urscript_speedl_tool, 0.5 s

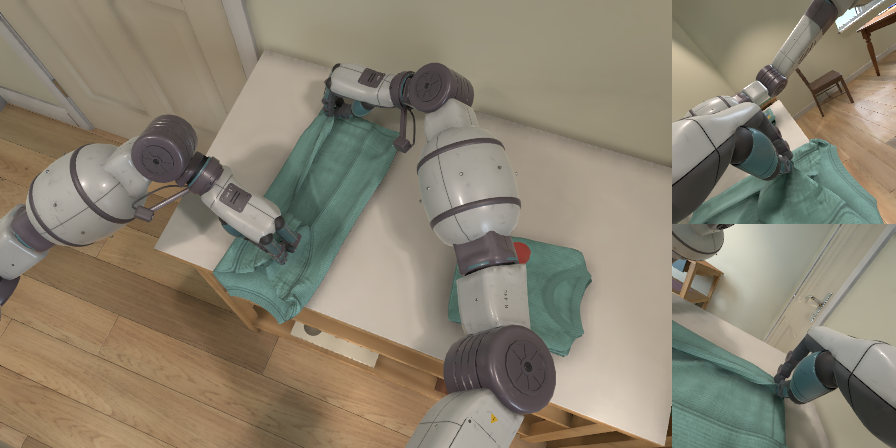R -53 921 643, -35 91 21, -78 -41 48, 0, tips 22 50 154, 32 66 155, 4 59 154. L -152 894 338, 28 95 -15, -83 32 45, 0, tips 21 -50 154, 30 -66 155, 6 -60 154. Base. Camera 1743, -5 92 40, 100 6 0

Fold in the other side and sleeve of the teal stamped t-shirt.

speedl(in_tool([-0.001, -0.010, -0.003, -0.01, 0.01, 0.00]), a=5) # right
rq_move(255) # right
set_thumb([0.000, 0.000, 0.000]) # right
set_index([0.000, 0.000, 0.000]) # right
set_middle([0.000, 0.000, 0.000]) # right
speedl(in_tool([0.001, -0.011, 0.011, -0.18, 0.00, 0.00]), a=5) # left
rq_move(255) # left
set_thumb([0.000, 0.000, 0.000]) # left
set_index([0.000, 0.000, 0.000]) # left
set_middle([0.000, 0.000, 0.000]) # left
set_base([0.000, 0.000, 0.000])
